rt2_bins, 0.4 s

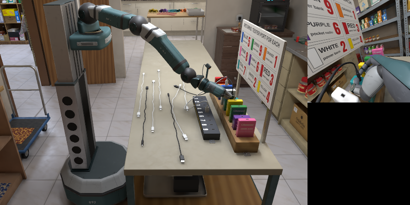R 801 -409 112, 86 12 -50, 19 -98 9, 5, tips 20 32 106, 18 60 108, 6 45 63. Base. Camera 452 -1497 639, -2 89 -45, 100 2 -1

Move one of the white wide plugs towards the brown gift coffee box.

0 114 126 146 128 128 126 214 126 125 128 128 130 128 128 127 134 128 128 128
